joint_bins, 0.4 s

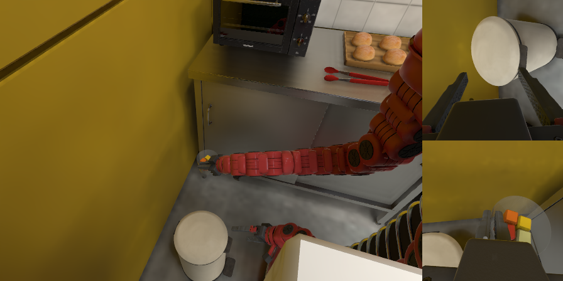R joints -22 1 17 23 -3 -20 43, 652 -230 646, 73 -25 -64, -23 -97 11, 6. L joints -86 -5 11 22 -27 -23 14, 422 -48 517, 72 -10 -68, -69 -6 -72, 80. Torso joints 591. Camera 406 361 1509, 22 -64 -74, -95 -31 -1

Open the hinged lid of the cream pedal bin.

129 128 128 128 128 128 127 0 128 128 128 129 129 127 127 255 98
